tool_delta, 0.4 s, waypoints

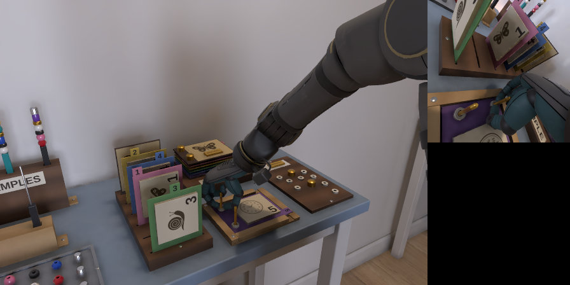R 7 384 546, 1 100 0, -93 1 37, 3, tips 15 27 91, 15 48 92, 6 37 54. Base. Camera 399, -1 40 92, 100 2 0

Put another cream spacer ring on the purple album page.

R500500502500500500507t500495500i499508500m500500503
